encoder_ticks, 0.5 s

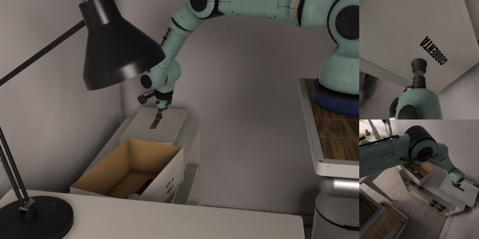R joints 32 83 0 62 -6 18 90, 830 -511 86, 23 -18 -96, 85 -44 29, 40. Camera 469 877 703, 18 -90 -40, -98 -19 -2
2417,2993,2047,2751,1984,2255,3074,40

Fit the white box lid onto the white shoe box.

2437,3045,2079,2647,1960,2367,3068,0
